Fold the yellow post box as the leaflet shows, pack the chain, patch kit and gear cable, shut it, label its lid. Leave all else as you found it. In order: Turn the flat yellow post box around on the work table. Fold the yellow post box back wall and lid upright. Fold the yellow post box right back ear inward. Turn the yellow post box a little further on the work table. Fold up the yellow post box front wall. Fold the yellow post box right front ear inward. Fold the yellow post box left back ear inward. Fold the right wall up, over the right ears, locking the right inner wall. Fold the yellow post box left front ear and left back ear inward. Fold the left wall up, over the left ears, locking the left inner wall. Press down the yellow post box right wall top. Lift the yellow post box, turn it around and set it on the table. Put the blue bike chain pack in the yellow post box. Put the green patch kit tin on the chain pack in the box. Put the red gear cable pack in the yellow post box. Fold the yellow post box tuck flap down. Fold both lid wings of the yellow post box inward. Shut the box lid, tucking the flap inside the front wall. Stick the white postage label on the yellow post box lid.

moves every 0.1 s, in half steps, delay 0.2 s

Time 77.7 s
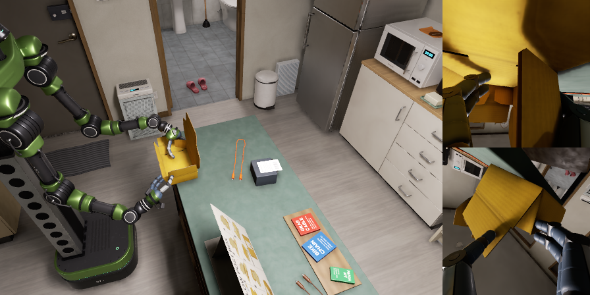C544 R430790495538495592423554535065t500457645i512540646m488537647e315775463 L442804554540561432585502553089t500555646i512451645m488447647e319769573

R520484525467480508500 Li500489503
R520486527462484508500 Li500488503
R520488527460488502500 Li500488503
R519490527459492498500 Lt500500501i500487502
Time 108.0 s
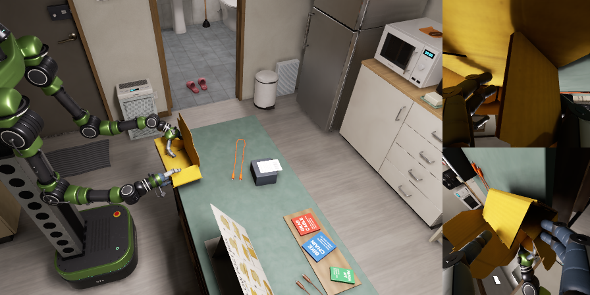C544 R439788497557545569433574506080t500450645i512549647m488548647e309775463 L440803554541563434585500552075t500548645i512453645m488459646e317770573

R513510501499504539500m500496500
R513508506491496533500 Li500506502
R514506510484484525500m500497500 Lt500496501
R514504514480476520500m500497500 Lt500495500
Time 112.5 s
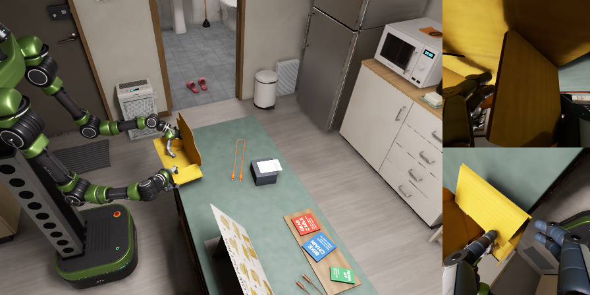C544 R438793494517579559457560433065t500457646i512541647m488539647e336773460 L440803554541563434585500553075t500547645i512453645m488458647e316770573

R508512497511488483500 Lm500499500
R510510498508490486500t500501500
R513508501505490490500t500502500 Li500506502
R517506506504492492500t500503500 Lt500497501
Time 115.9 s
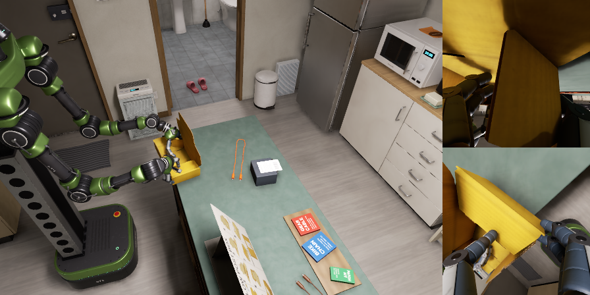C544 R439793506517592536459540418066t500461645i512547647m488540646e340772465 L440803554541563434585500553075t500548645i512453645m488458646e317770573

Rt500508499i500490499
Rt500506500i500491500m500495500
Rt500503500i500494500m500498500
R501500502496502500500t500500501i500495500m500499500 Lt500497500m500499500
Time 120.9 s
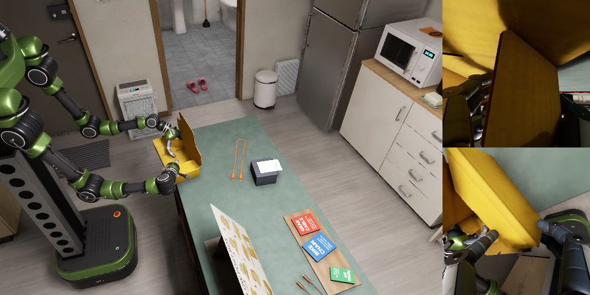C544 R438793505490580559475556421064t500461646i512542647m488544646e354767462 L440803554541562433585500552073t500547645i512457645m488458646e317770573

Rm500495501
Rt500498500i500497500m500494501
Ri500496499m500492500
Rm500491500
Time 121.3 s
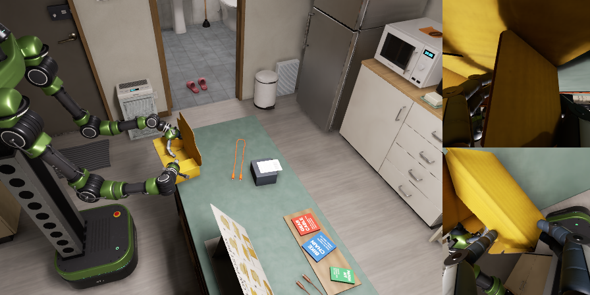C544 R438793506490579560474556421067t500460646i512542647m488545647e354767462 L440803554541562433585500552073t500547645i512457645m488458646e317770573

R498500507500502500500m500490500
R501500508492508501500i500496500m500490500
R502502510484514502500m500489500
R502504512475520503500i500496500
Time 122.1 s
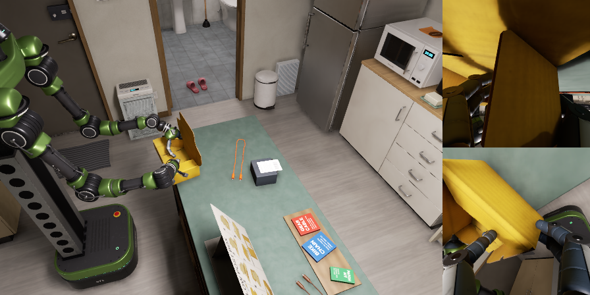C544 R439794507495589546463541417063t500459646i512540646m488539647e350768464 L440803554541562433585500552073t500547645i512457645m488458646e317770573

R502504512464514490500
R503504509465514487500i500498500
R502504510470512488500i500499500
Rt500500499m500495499
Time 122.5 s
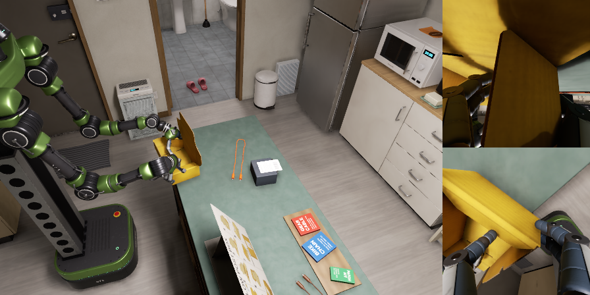C544 R439795507504597524457523413062t500459646i512539647m488538647e348769467 L440803554541562433585500552073t500547645i512457645m488458646e317770573

R502500506492504495500
Ri500499500m500496500
Rt500499500m500496500
Ri500499500
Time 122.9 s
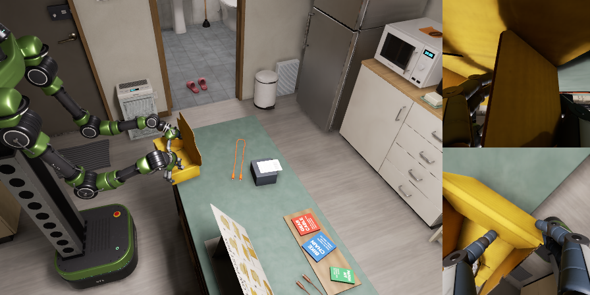C544 R439796508507598518456519412063t500459645i512539647m488539646e346770468 L440803554541562433585500552073t500547645i512457645m488458646e317770573

Rt500500501
R500504500493500494500t500505501m500499500
R497508497484500485500i500499500
R496510495479500482500t500501500
R496512495479502489500t500509498i500490499m500490499
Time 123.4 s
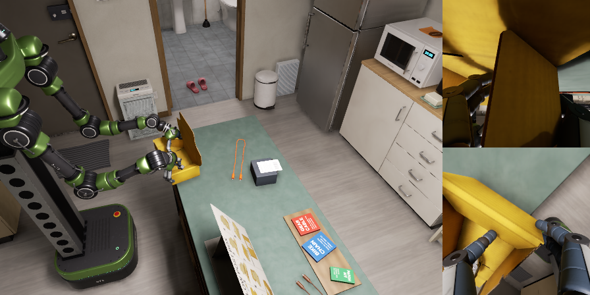C544 R439796508509598516456518412062t500460646i512539647m488539646e345770469 L440803554541562433585500552073t500547645i512457645m488458646e317770573

R498512494482502496500t500520495i500482497m500481497
R498512494485504499500t500527492i500478495m500476495
R498510494487504500500t500520494
R499510496488504502500t500517495i500478494m500474493
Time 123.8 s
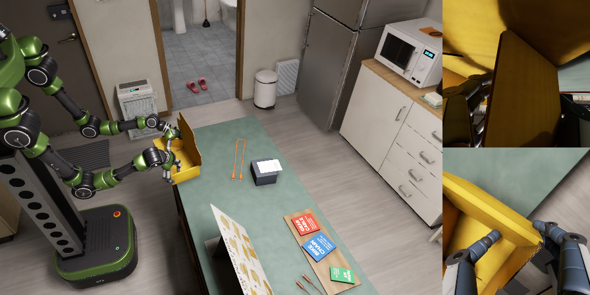C544 R438798506515599503456510411041t500473643i512530646m488532645e342771469 L440803554541562433585500552073t500547645i512457645m488458646e317770573

R499508498491502503500i500480495m500476494
R500508500493502505500t500511498i500482495m500477494
R499510498495502504500i500482495m500478493
R501512497493502505500
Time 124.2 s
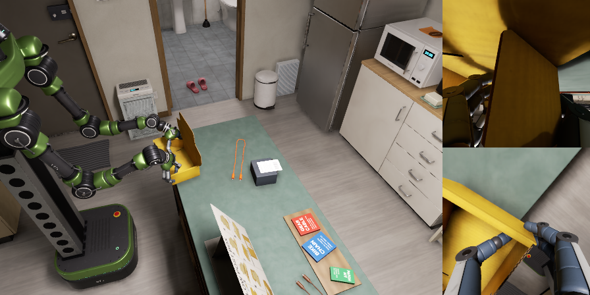C544 R437799504514599497455504411018t500485640i512519644m488522644e343771470 L440803554541562433585500552073t500547645i512457645m488458646e317770573

R501514497i500484494m500480493
R501516497t500513495
R500518496
R500518494498502501500
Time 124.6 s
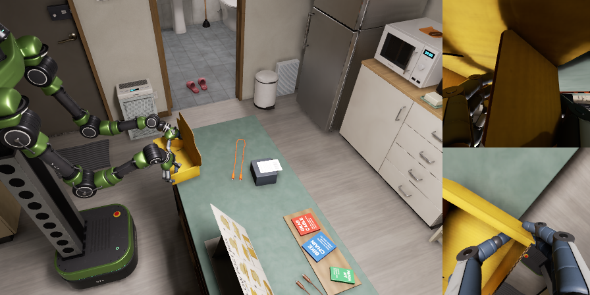C544 R437799504513599494455501410016t500485641i512517645m488519645e343770470 L440803554541562433585500552073t500547645i512458645m488458646e317770573

R499518492
R498520490
R498520490i500487495m500484494
R498520490t500516494i500489496m500487496
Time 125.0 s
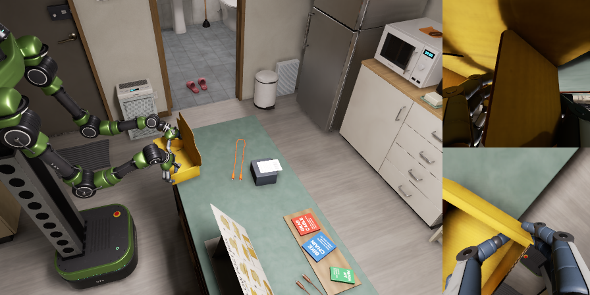C544 R437799504514599494456501410015t500484641i512516644m488517644e342771470 L440803554541562433585500552073t500547645i512458645m488458646e317770573

R499522492
R499524492
R499526492
R499530492
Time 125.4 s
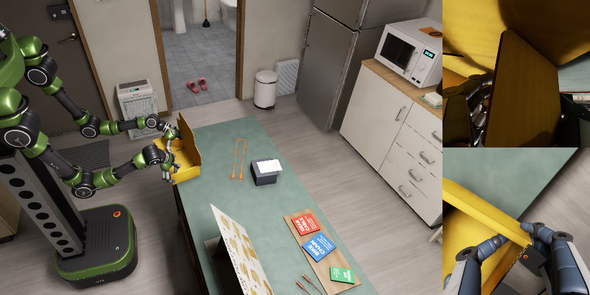C544 R437799503514599494456501410014t500484641i512514644m488516644e342771470 L440803554541562433585500552073t500547645i512457645m488458646e317770573

R499534492
R499536492
R499540492
R500540494
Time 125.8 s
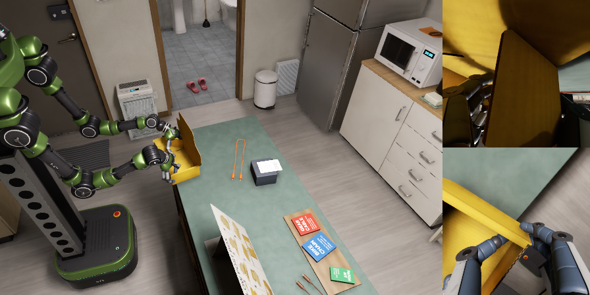C544 R437800503515599494456501410013t500484641i512514643m488515644e342771470 L440803554541562433585500552073t500547645i512458645m488458646e317770573

R502536493
hold
hold
hold
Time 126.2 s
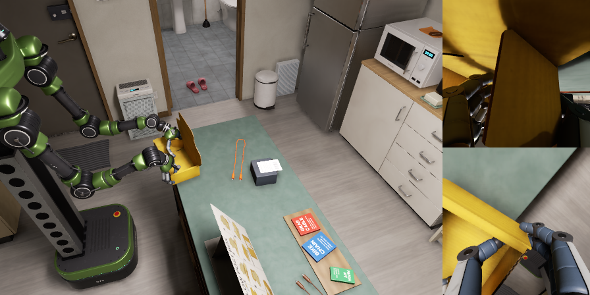C544 R436802503514599494456501410008t500487640i512513643m488512643e341771470 L440803554541562433585500552073t500547645i512458645m488458646e317770573

hold
L494528500
R500512496 L493514505508502497500t500499500i500500501m500498500
R499506498 L492498514505502496500t500502501i500495502m500495501
Rt500515494i500488497m500488496 L485482533502498495500t500506500i500491501m500491500
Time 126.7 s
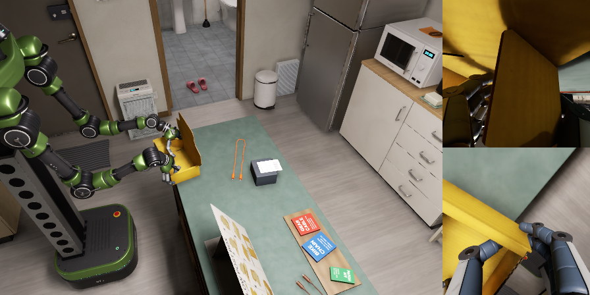C544 R436803503514599493455500410007t500489640i512513642m488512643e341771470 L440803554541562433585500552073t500547645i512458645m488458646e317770573

L475466554502494495500i500490501m500491500
R497504499i500487497m500487496 L467450572500492496500t500504500i500491500
R497504499i500487495m500486495 L459444579501490497500i500496500
Ri500487495 L453442579499490498500
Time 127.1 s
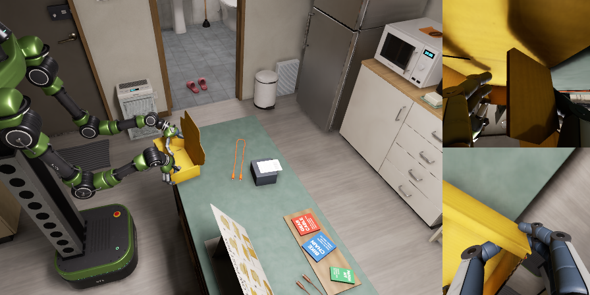C544 R436803503513599493455499411001t500492639i512511643m488511643e341772470 L437800560543562435584498554086t500553645i512449647m488449647e312772574

Rt500512495m500488495 L445438571500488500500
Rt500514494i500486495m500489496 L437434542501488502500
L429434509501488504500
L435444479503490503500
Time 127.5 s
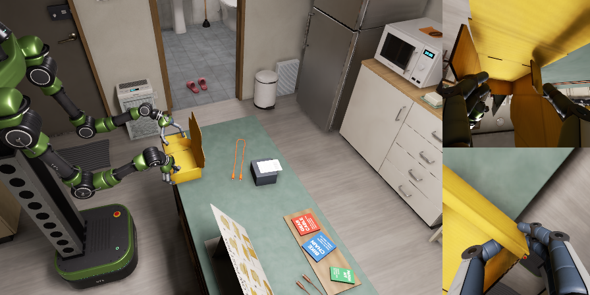C544 R436803503513599493455499411000t500493640i512510643m488508643e341771469 L429790574548562438580498560090t500554645i512447647m488447647e306773575

L448458464503492503500
L469478469503496503500
L487490481
hold
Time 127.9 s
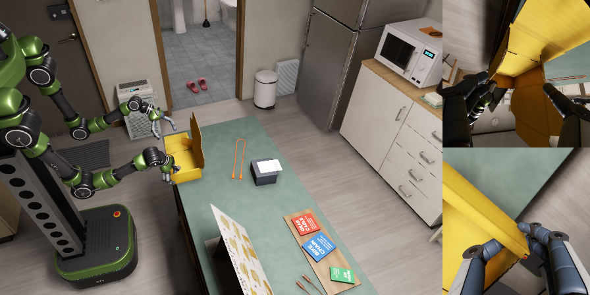C544 R436803503513599493455499411000t500493640i512510643m488507643e341771470 L418780570551564442576498565090t500554645i512447647m488447647e298774572

L499500498
hold
hold
hold
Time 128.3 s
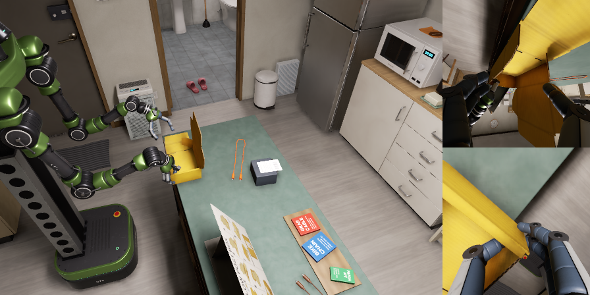C544 R436803503513599493455499411000t500493640i512510643m488507643e341771470 L418780570550564442576498564090t500554645i512447647m488447647e298774572

Ri500485493
L499502498
hold
hold
L499500498
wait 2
L515498482503502501500t500491500i500508500m500508500
L531498463503504501500t500488500i500511500m500511500
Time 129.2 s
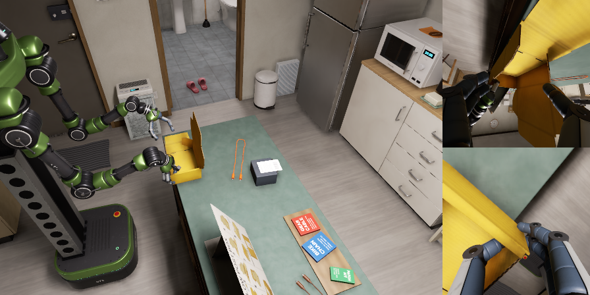C544 R436803503513599493455499411000t500493640i512510643m488507643e341771470 L418780569550564442577498564090t500554645i512447647m488447647e298774572

L548496444503506503500t500488500i500511500m500512500
L555498435503508503500t500488500i500512500m500512500
L559496429503508503500t500488500i500512500m500512500
L560498427505508502500t500488500i500512500m500512500
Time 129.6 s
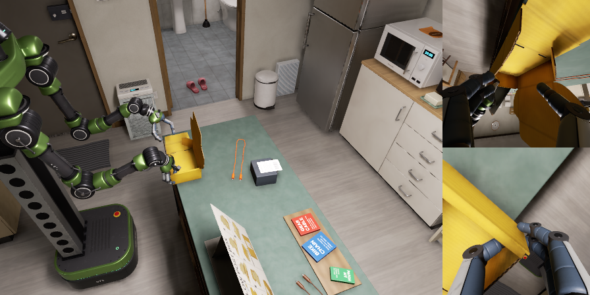C544 R436803503513599493455499411000t500493640i512510643m488507643e341771470 L425780562547566442578499562064t500540645i512459647m488460647e305773572

L560496427505508502500t500488500i500512500m500512500
L560496427505508502500t500488500i500512500m500512500
L561496428503508503500t500488500i500513500m500513500
L559496429503506503500t500488500i500513500m500513500
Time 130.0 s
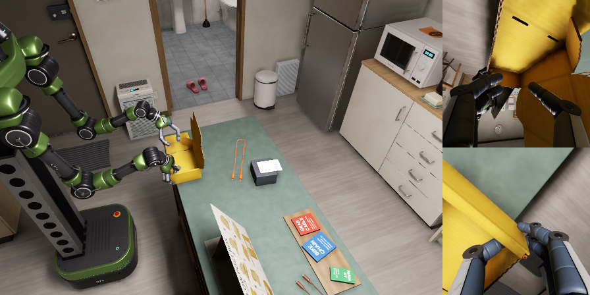C544 R436803503513599493455499411000t500493640i512510643m488507643e341771470 L437780548543569441582498557031t500523646i512475647m488476647e316771570

L557496430503506501500t500495500i500508500m500506500
L554498431503506501500t500495500i500506500m500506500
L546498434503504501500t500497499i500503499m500503499
L541500438t500491496i500507497m500508497
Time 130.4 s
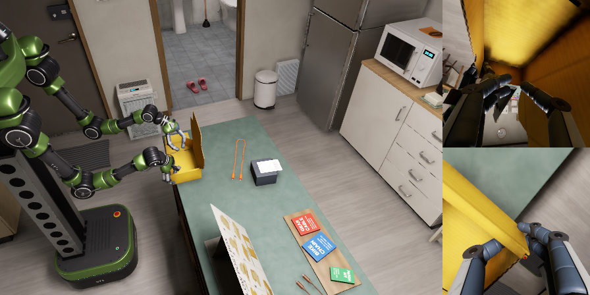C544 R436803503513599493455499411000t500493640i512510643m488507643e340771470 L447779536539570441584499554012t500515646i512486647m488486647e327766567

L534500441t500497499i500503499m500503499
L531500444t500494498i500506498m500505498
L527500447t500492497i500507498m500507498
L527502447t500504502i500498501m500498501
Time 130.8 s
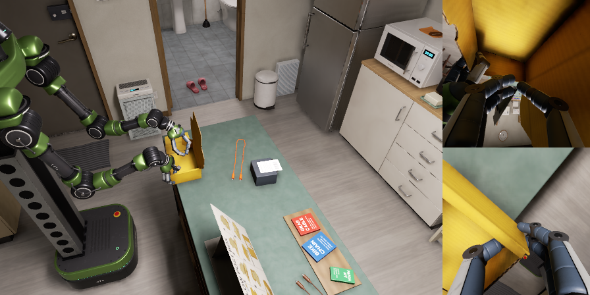C544 R436803503513599493455499411000t500493640i512510643m488507643e340771470 L452779527539571441584499554002t500509644i512490645m488490645e333763563

L527502447
L525504446
L524504449
L519508453
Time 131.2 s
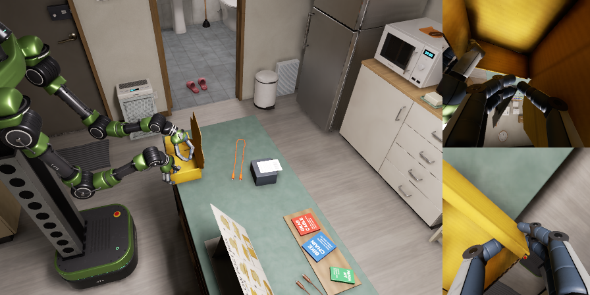C544 R436803503513599493455499411000t500493640i512510643m488507643e340771470 L457780518539571441584498554006t500512645i512489646m488489646e338759559

L516510458
L511512462
L507508474
L501504487
